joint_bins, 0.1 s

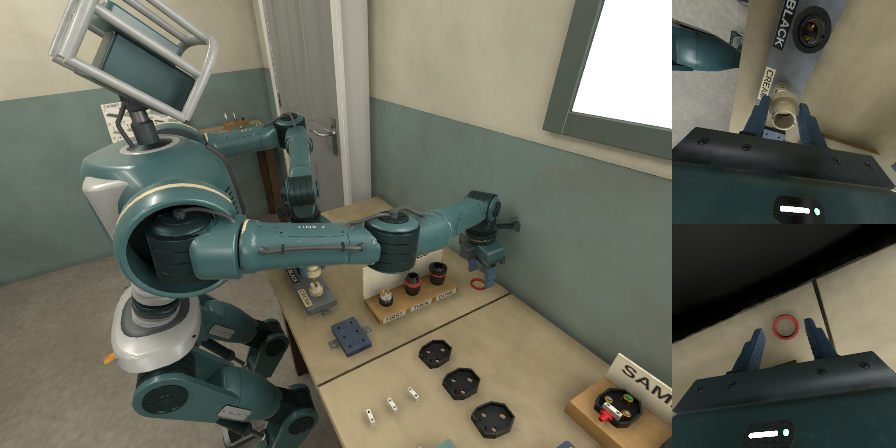R joints 83 22 -96 41 -93 70 -149, 662 -258 34, 17 -3 -98, -18 -98 0, 56. L joints 93 -3 -98 107 -89 82 27, 278 -90 99, 0 1 -100, 99 13 0, 39. Torso joints 341. Base. Camera 103 -684 598, 33 79 -53, 90 -43 -8

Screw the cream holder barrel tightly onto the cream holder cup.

128 128 128 128 128 128 128 129 127 127 127 128 126 126 130 72 128 128 128 128
